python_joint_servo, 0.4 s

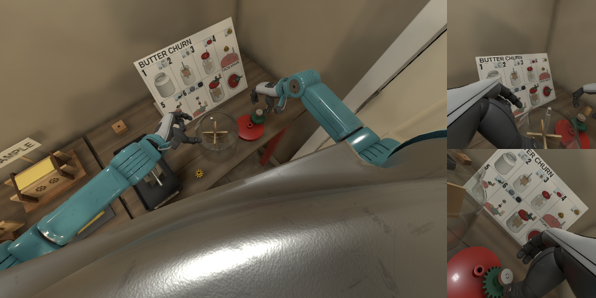R joints 8 31 -9 89 40 -54 -14, 458 -323 127, 0 0 -100, 95 32 0, 48, tips 15 15 125, 21 79 126, 4 79 126. L joints 25 27 -65 112 2 -47 96, 389 -42 233, 4 -72 -70, -100 -4 -2, 45, tips 15 -6 125, 15 -89 125, 6 -43 73. Torso joints 481. Base. Camera 80 -22 735, 39 -15 -91, -36 -93 0
right.servo_j([0.134, 0.543, -0.163, 1.551, 0.700, -0.943, -0.243])
right.gripper.move(0.048)
right.move_thumb(0.015, 0.015, 0.125)
right.move_index(0.021, 0.079, 0.126)
right.move_middle(0.004, 0.079, 0.126)
left.servo_j([0.441, 0.475, -1.129, 1.951, 0.040, -0.815, 1.679])
left.gripper.move(0.045)
left.move_thumb(0.015, -0.006, 0.125)
left.move_index(0.015, -0.089, 0.125)
left.move_middle(0.006, -0.043, 0.073)
torso.move(0.481)
base.move(0.000, 0.000, 0.000)

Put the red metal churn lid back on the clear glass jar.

right.servo_j([0.138, 0.534, -0.170, 1.515, 0.702, -0.917, -0.262])
right.gripper.move(0.049)
right.move_index(0.021, 0.078, 0.126)
left.servo_j([0.091, 0.369, -0.991, 1.853, -0.465, -0.782, 1.977])
left.gripper.move(0.072)
left.move_thumb(0.015, 0.012, 0.123)
left.move_index(0.015, -0.106, 0.123)
left.move_middle(0.007, -0.043, 0.074)
